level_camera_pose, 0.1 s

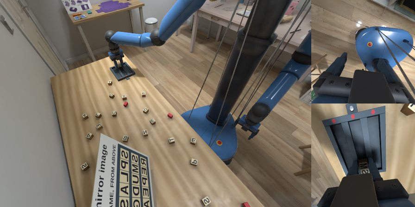R -312 636 904, 0 100 -1, -85 0 -53, 33. L 491 823 422, 0 100 0, -67 0 74, 94. Base. Camera 1448, -4 77 63, 100 6 0
R422659476500600499415500447033 L623706355500600500433500574094 B500500500

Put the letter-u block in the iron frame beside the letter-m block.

R422659476500600499415499447040
